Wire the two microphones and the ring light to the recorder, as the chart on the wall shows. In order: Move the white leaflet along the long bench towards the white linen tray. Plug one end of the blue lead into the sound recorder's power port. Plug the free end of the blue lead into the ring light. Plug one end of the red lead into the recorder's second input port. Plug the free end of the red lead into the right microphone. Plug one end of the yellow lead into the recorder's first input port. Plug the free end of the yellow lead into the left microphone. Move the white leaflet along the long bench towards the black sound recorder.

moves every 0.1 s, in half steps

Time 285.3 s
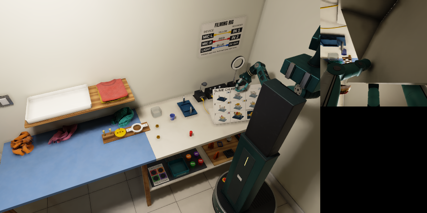C543 R657784608443568454517456412008t500484652i510506652m492505651e698749553

Rt500491500i511506500m488507501
Rt500497500
Rm498501501
Ri500500501
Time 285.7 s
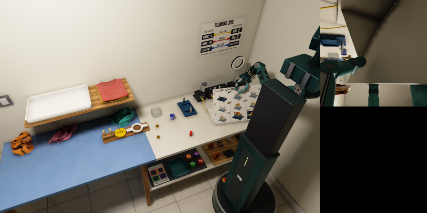C543 R657784608443568454517456412031t500476652i521512652m480512652e698749554

R500500497t500494500i505503500m494503500
R502502496t500488500i510506500m490506500
R503502495t500483500i514508500m485508500
R503500495t500486500i514508500m486508500
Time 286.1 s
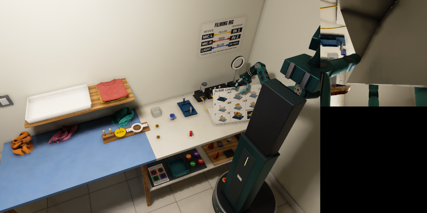C543 R657784607443568455517456412055t500463653i531518652m469518652e698749553

R501498494t500491500
Ri505503500
R500494503
R499478511
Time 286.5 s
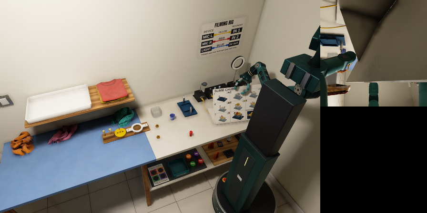C543 R657783607443568454517456412070t500457653i537522652m462522652e698749553

R499460521
R496442531
R496430531501500502500
R499424518507500502500
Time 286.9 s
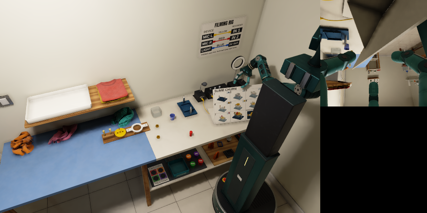C543 R656770613442568455518457412070t500457653i537522652m462522652e697741559

R508430494512500503500t500495500i505503500m496502500
R517438464521500507500t500489500i509505500m491505500
R524448440526500510500t500484500i514508500m487508500
R526452429527498512500t500482500i516509500m484509500
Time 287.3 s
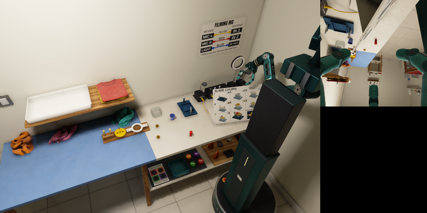C543 R660757605439572468519474405093t500444653i547527653m453527653e700748555

R524452430527498512500t500482500i517510500m483510500
R524454433527498512500t500483500i516509500m483510500
R523458439523498510500t500482500i516509500m484509500
R518466448517498509500t500486500i513507500m487507500
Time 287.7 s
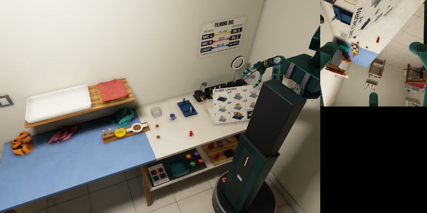C543 R665747591433572482520495402140t500422653i568539653m432539653e705757546

R514474459513498507500
R511482471509498505500t500496500
R506488482507500502500
hold
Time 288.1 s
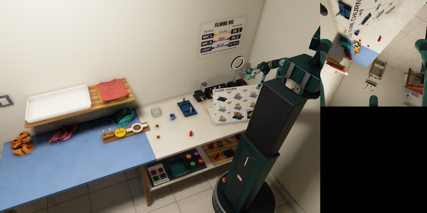C543 R667743586431571487521503402148t500415653i573542653m427542653e707759542

hold
hold
hold
hold
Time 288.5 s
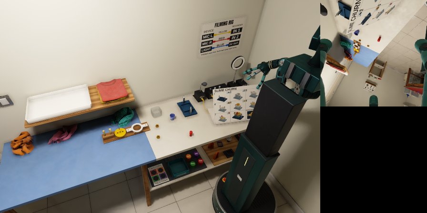C543 R667743586431571487521502402148t500415653i573542653m427542653e707759542

hold
hold
hold
hold
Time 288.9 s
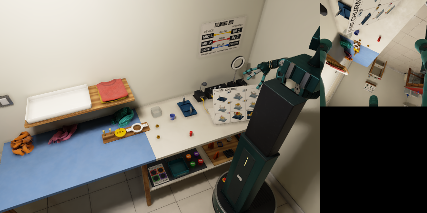C543 R667743586431571487521502402148t500415653i573542653m427542653e707759542

hold
hold
hold
hold
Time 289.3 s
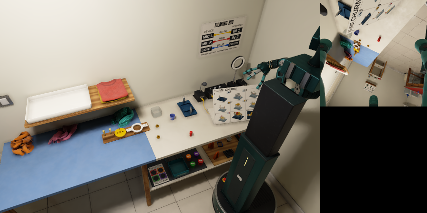C543 R667743586431571487521502402148t500415653i573542653m427542653e707759542

done
